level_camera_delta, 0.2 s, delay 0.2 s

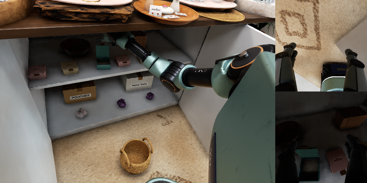R -100 417 877, -17 57 81, 98 -1 21, 126, tips 0 -75 146, 12 74 147, -12 74 147. L -326 660 -5, 0 100 0, 34 0 94, 126, tips 0 75 145, 12 -74 147, -12 -74 147. Camera 977, 8 66 74, 99 -12 0

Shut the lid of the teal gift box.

R498524508493500499500t500500500i500500500m500500500 L500500500500500500500
